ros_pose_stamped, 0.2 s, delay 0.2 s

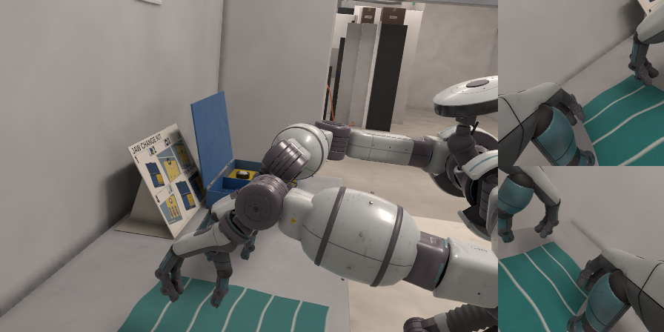R 759 428 108, 1 0 -100, 96 28 1, 60, tips 22 18 154, 34 98 155, 9 98 155. L 778 625 109, 1 0 -100, -100 7 -1, 60, tips 22 -17 153, 33 -98 154, 9 -98 154. Base. Camera 579 1383 598, 15 -95 -27, -98 -17 8
right_pose: {position: {x: 0.7585, y: 0.4280, z: 0.1082}, orientation: {x: 0.598, y: 0.801, z: 0.003, w: 0.004}}
right_gripper: {position: 0.0604}
right_thumb: {thumb_x: 0.0216, thumb_y: 0.0176, thumb_z: 0.1536}
right_index: {index_x: 0.0338, index_y: 0.0984, index_z: 0.1546}
right_middle: {middle_x: 0.0090, middle_y: 0.0984, middle_z: 0.1547}
left_pose: {position: {x: 0.7784, y: 0.6254, z: 0.1093}, orientation: {x: -0.681, y: 0.732, z: -0.006, w: 0.004}}
left_gripper: {position: 0.0603}
left_thumb: {thumb_x: 0.0217, thumb_y: -0.0173, thumb_z: 0.1528}
left_index: {index_x: 0.0334, index_y: -0.0979, index_z: 0.1544}
left_middle: {middle_x: 0.0088, middle_y: -0.0983, middle_z: 0.1543}
base: {forward: 0.0000, left: 0.0000, turn_left: 0.000}

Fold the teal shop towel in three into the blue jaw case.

right_pose: {position: {x: 0.7661, y: 0.4258, z: 0.0855}, orientation: {x: 0.598, y: 0.801, z: 0.004, w: 0.004}}
right_gripper: {position: 0.0602}
right_thumb: {thumb_x: 0.0215, thumb_y: 0.0172, thumb_z: 0.1534}
right_index: {index_x: 0.0336, index_y: 0.0989, index_z: 0.1544}
right_middle: {middle_x: 0.0089, middle_y: 0.0979, middle_z: 0.1548}
left_pose: {position: {x: 0.7847, y: 0.6225, z: 0.0860}, orientation: {x: -0.680, y: 0.733, z: -0.006, w: 0.005}}
left_gripper: {position: 0.0605}
left_thumb: {thumb_x: 0.0217, thumb_y: -0.0170, thumb_z: 0.1534}
left_index: {index_x: 0.0339, index_y: -0.0977, index_z: 0.1549}
left_middle: {middle_x: 0.0088, middle_y: -0.0984, middle_z: 0.1543}
base: {forward: 0.0002, left: 0.0002, turn_left: 0.001}
